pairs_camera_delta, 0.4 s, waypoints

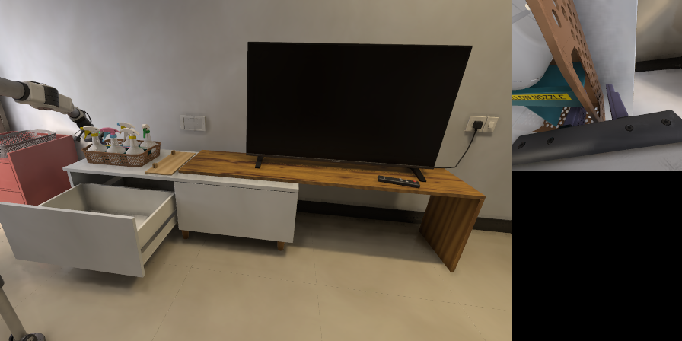R -899 -129 1480, 26 74 62, -96 14 25, 32. Base. Camera 905, 3 -93 -38

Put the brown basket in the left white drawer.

position x=+2 y=+6 z=+5 rotation rx=+0.4 ry=-0.1 rz=+0.2 grip=-15 | base forward=+0 left=+0 turn_left=+0.0
